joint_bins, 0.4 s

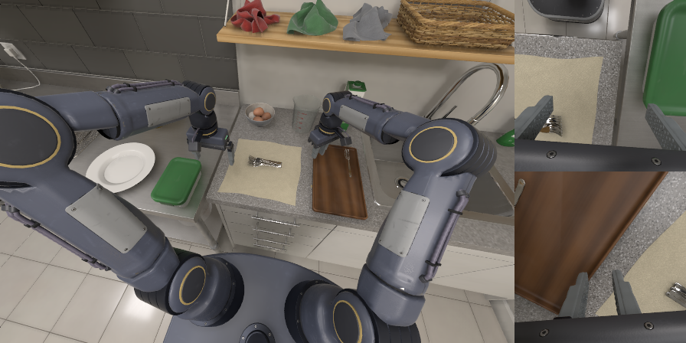R joints -7 48 10 69 -29 71 -14, 580 -124 80, 0 0 -100, -64 77 0, 28. L joints -5 12 1 103 -22 68 14, 415 236 156, 0 0 -100, 1 100 0, 110. Torso joints 542. Base. Head 11 54. Camera 45 15 636, 58 12 -81, 20 -98 0

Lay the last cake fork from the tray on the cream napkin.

149 126 115 120 137 126 142 64 128 128 128 128 128 128 128 255 128 128 128 128 128 128
